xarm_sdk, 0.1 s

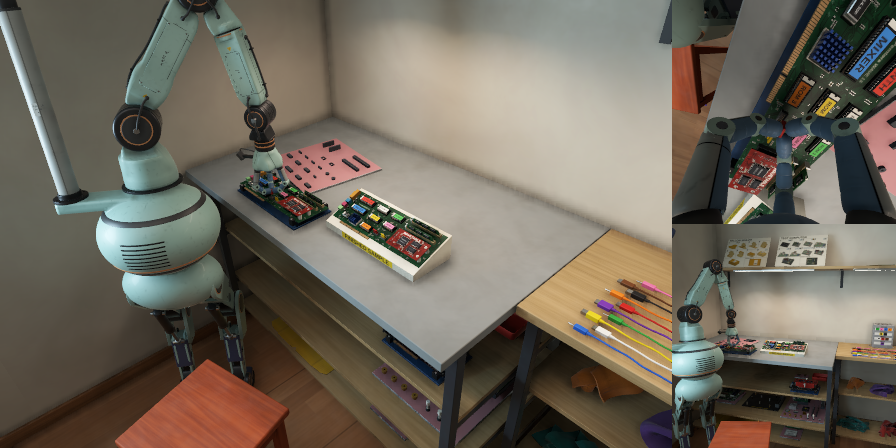R 41 -318 50, 0 0 -100, 58 -81 0, 5, tips 0 -11 133, 9 5 134, -9 6 132. Base. Camera -1304 -469 805, 83 -2 -55, -7 -100 -6
arm.set_servo_cartesian([40.8, -318.4, 49.9, -179.9, 0.1, 35.6])
arm.set_gripper_position(32)
arm.move_thumb(0.0, -10.7, 132.6)
arm.move_index(8.9, 5.4, 133.5)
arm.move_middle(-9.3, 5.6, 132.3)
base.move(0.0, 0.0, 0.0)

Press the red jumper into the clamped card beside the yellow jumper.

arm.set_servo_cartesian([41.2, -317.0, 42.9, -179.9, 0.0, 35.6])
arm.set_gripper_position(0)
arm.move_thumb(0.0, -8.0, 131.2)
arm.move_index(3.9, 1.4, 129.5)
arm.move_middle(-6.7, 3.5, 130.3)
